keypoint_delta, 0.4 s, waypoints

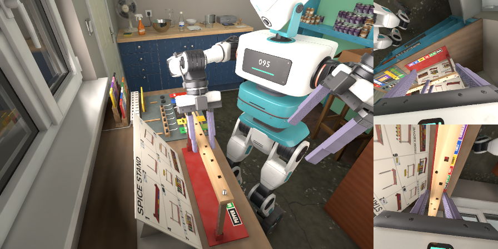R 39 431 457, 10 91 -41, 98 -1 22, 46. L 270 319 364, -42 91 5, -13 -1 -99, 128. Base. Camera 664, -2 60 80, 100 3 0

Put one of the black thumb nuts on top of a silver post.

R487458520508499501492499498 L501500499500501501498500501 B499500500
